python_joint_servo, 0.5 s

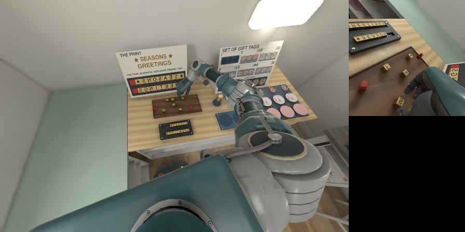R joints 46 40 -55 55 99 -79 -99, 540 -246 852, -2 -1 -100, -15 99 0, 17, tips 15 24 125, 15 69 125, 7 43 74, -10 40 66, -22 39 59. Torso joints 821. Base. Head -20 64. Camera 112 -26 1521, 41 -15 -90, -34 -94 0
arm.servo_j([0.810, 0.694, -0.956, 0.953, 1.720, -1.375, -1.723])
arm.gripper.move(0.017)
arm.move_thumb(0.015, 0.024, 0.125)
arm.move_index(0.015, 0.069, 0.125)
arm.move_middle(0.007, 0.043, 0.074)
arm.move_ring(-0.010, 0.040, 0.066)
arm.move_little(-0.022, 0.039, 0.059)
torso.move(0.821)
base.move(0.000, 0.000, 0.000)
head.move(-0.350, 1.118)

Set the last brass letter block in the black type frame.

arm.servo_j([0.806, 0.683, -0.956, 0.935, 1.717, -1.368, -1.743])
arm.gripper.move(0.011)
arm.move_thumb(0.015, 0.031, 0.125)
arm.move_index(0.015, 0.064, 0.125)
arm.move_middle(0.007, 0.044, 0.074)
